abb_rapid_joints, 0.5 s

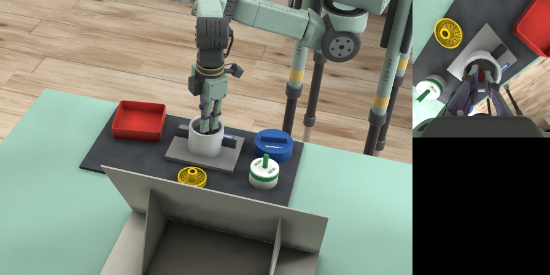R joints 63 106 -74 87 -74 107 -117, 728 -154 98, 0 0 -100, -56 -83 0, 10. Torso joints 554. Camera 1892 395 1114, -70 -33 -64, -46 89 4
MoveAbsJ [62.8,106.1,-73.6,87.0,-74.1,106.8,-117.3], vmax, fine, tool0;
g_MoveTo 9.9;
Set_torso [553.5];

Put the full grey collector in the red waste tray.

MoveAbsJ [61.3,109.4,-71.5,82.3,-72.1,110.1,-118.7], vmax, fine, tool0;
g_MoveTo 0.0;
